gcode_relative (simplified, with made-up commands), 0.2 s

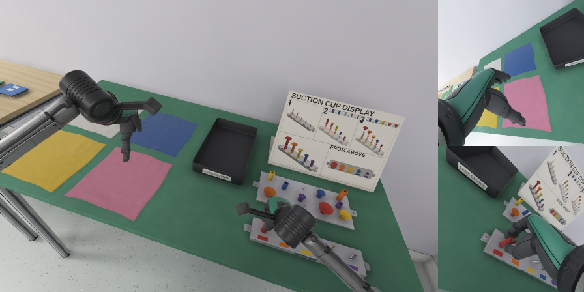R 487 -197 63, 2 -2 -100, 95 -32 3, 9, tips 16 33 124, 24 57 125, 7 58 126, -10 43 56, -22 42 51. L 623 192 228, 0 0 -100, -100 -1 0, 96, tips 15 12 123, 21 -106 124, 4 -106 125, -13 -107 122, -28 -104 102. Base. Camera 191 21 619, 74 -11 -67, -4 -99 11

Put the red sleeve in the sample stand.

T1 G91 G1 X0.1 Y0.0 Z-0.5 A0.0 B0.0 C0.0 S0.0
T1 M100 (thumb) -0.5 -3.5 1.0
T1 M100 (index) 0.6 2.3 1.3
T1 M100 (middle) -0.2 1.9 1.0
